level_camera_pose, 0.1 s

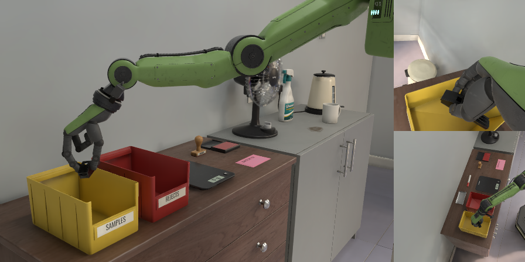R -245 309 864, 10 99 -12, -99 10 -4, 16, tips 17 31 124, 24 63 125, 7 62 125, -10 43 56. Camera 484, 0 25 97, 100 -1 0
R439577466510599488401510496016t500500500i500500500m500500500r500500500

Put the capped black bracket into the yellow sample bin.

R439581466510599488401510496002t502523492i497489497m499489495r500499500
